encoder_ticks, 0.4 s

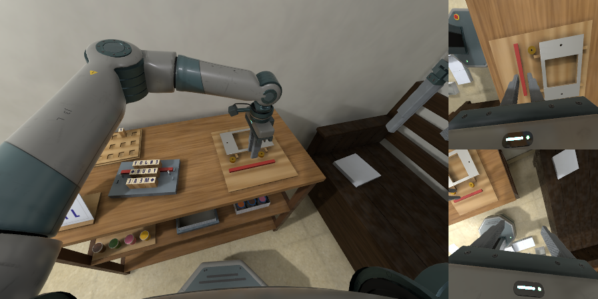R joints 122 82 -89 122 -68 115 -118, 388 -474 325, 0 0 -100, -30 -96 0, 102. L joints 97 -3 -103 88 98 -77 8, 534 -141 95, -1 1 -100, 99 16 -1, 23. Torso joints 667. Base. Camera 132 -8 589, 65 -4 -76, -6 -100 0
3438,2980,1037,3431,1275,3356,702,102,3151,2019,876,3051,3160,1169,2140,23,667,0,0,2048

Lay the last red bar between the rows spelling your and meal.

3438,2979,1037,3431,1277,3356,704,102,3114,1922,870,2927,3148,1176,2135,23,667,0,0,2048
